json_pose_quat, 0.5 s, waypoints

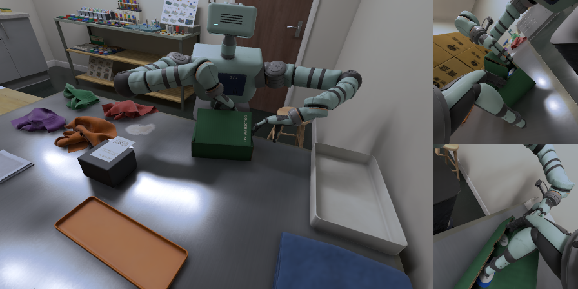R 419 -6 93, 0 -10 -99, 1 99 -10, 81, tips 12 -11 103, 18 88 105, 2 90 105. L 473 153 65, 1 -32 -95, 0 95 -32, 81, tips 13 7 104, 18 -86 105, 3 -87 105. Base. Camera 1149 -40 509, -80 2 -59, -3 100 7
{"right": {"position": [0.419, -0.006, 0.093], "rotation": [0.002, -0.005, -0.999, 0.052], "gripper": 0.081, "thumb": [0.012, -0.011, 0.103], "index": [0.018, 0.088, 0.105], "middle": [0.002, 0.090, 0.105]}, "left": {"position": [0.473, 0.153, 0.065], "rotation": [0.005, -0.001, 0.987, -0.163], "gripper": 0.081, "thumb": [0.013, 0.007, 0.104], "index": [0.018, -0.086, 0.105], "middle": [0.003, -0.087, 0.105]}, "base": [0.000, 0.000, 0.000]}

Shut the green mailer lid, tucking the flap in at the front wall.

{"right": {"position": [0.418, -0.007, 0.096], "rotation": [0.001, -0.009, -0.999, 0.052], "thumb": [0.012, -0.011, 0.104], "index": [0.018, 0.089, 0.104], "middle": [0.001, 0.089, 0.105]}, "left": {"position": [0.473, 0.154, 0.057], "rotation": [0.001, 0.000, 0.989, -0.147], "gripper": 0.066, "thumb": [0.013, 0.007, 0.105], "index": [0.018, -0.085, 0.105], "middle": [0.004, -0.074, 0.106]}}
